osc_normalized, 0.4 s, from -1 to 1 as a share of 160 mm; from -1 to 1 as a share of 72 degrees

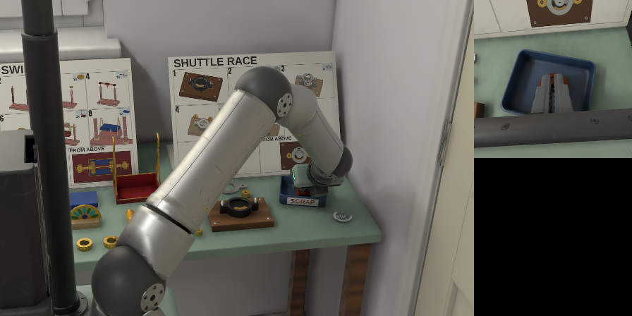R 502 513 32, 0 71 -70, 100 -1 0, 4. Camera -40 -990 995, 21 85 -49, 98 -22 4

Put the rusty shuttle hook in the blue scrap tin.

[0.002, 0.002, -0.025, 0.000, 0.000, 0.000, 1.00]
